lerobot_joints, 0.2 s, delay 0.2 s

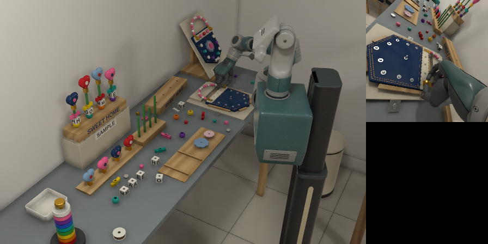R joints 93 111 -110 64 134 -79 -101, 218 -651 30, 0 1 -100, 72 69 1, 5, tips 17 33 106, 18 59 108, 6 45 63, -10 43 56, -22 42 51. Torso joints 622. Base. Camera 225 1274 1155, 8 -82 -57, -100 -10 0
{"j1.pos": 93.5, "j2.pos": 110.7, "j3.pos": -109.8, "j4.pos": 63.8, "j5.pos": 134.4, "j6.pos": -78.6, "j7.pos": -100.6, "grip.pos": 5, "thumb_x.pos": 17.4, "thumb_y.pos": 32.6, "thumb_z.pos": 106.4, "index_x.pos": 18.2, "index_y.pos": 59.5, "index_z.pos": 108.3, "middle_x.pos": 6.4, "middle_y.pos": 44.8, "middle_z.pos": 62.9, "ring_x.pos": -10.1, "ring_y.pos": 42.6, "ring_z.pos": 55.9, "little_x.pos": -21.8, "little_y.pos": 41.9, "little_z.pos": 51.2, "t1.pos": 622.3, "forward.pos": 0.0, "left.pos": 0.0, "turn_left.pos": 0.0}

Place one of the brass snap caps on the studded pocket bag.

{"j1.pos": 93.5, "j2.pos": 110.6, "j3.pos": -110.1, "j4.pos": 63.7, "j5.pos": 134.5, "j6.pos": -78.6, "j7.pos": -100.8, "grip.pos": 6, "thumb_x.pos": 17.6, "thumb_y.pos": 31.1, "thumb_z.pos": 106.4, "index_x.pos": 18.3, "index_y.pos": 60.5, "index_z.pos": 108.4, "middle_x.pos": 6.4, "middle_y.pos": 44.8, "middle_z.pos": 62.8, "ring_x.pos": -10.2, "ring_y.pos": 42.8, "ring_z.pos": 55.5, "little_x.pos": -21.1, "little_y.pos": 41.1, "little_z.pos": 52.0, "t1.pos": 622.1, "forward.pos": -0.1, "left.pos": -0.2, "turn_left.pos": 0.0}
